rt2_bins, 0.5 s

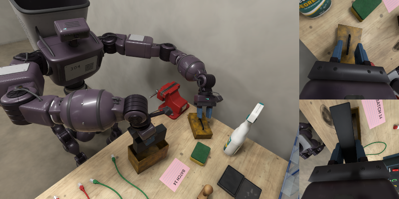R 814 -80 176, 7 26 -96, 97 -22 1, 34. L 893 265 99, 42 -40 -81, -68 -74 1, 36. Camera 1049 -363 683, -48 58 -66, 73 68 7

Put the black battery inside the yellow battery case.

0 128 128 76 127 129 128 254 128 128 128 128 128 128 159
